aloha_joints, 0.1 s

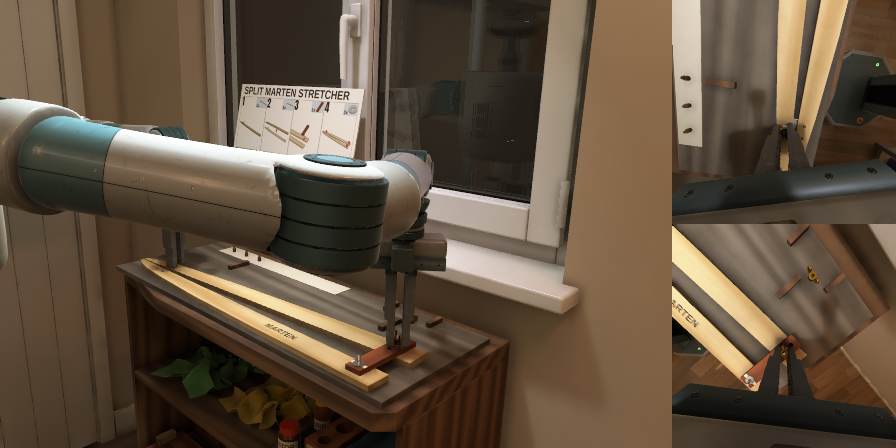R joints 76 69 -80 101 -95 88 -9, 555 -484 51, 0 0 -100, 64 -77 0, 12. L joints 78 33 -86 117 -100 93 10, 515 115 42, 0 0 -100, -96 -29 0, 12. Torso joints 711. Base. Camera -118 -1000 453, 69 68 -25, 70 -71 1
[1.366, 0.581, -1.493, 2.047, -1.747, 1.615, 0.180, 0.09, 1.326, 1.211, -1.397, 1.761, -1.665, 1.531, -0.153, 0.09, 0.711, 0.000, 0.000, 0.000]

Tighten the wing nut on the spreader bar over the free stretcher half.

[1.393, 0.584, -1.527, 2.046, -1.733, 1.586, -0.472, 0.00, 1.320, 1.211, -1.390, 1.763, -1.670, 1.532, 0.503, 0.00, 0.711, 0.000, 0.000, 0.000]
